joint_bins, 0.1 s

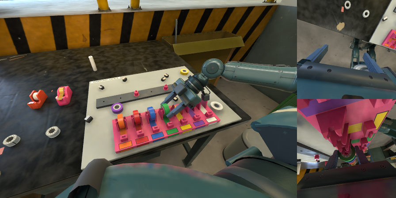R joints 80 83 -88 125 119 -56 -55, 351 -208 70, 6 68 -73, -100 8 0, 51. L joints 12 127 19 114 -43 100 -149, 289 337 312, 0 0 -100, 0 -100 0, 110. Torso joints 267. Base. Head -22 45. Camera 105 -30 418, 66 -26 -70, -37 -93 0

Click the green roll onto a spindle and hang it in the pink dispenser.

128 128 128 128 128 128 128 154 128 128 128 128 128 128 128 255 128 128 128 128 128 128
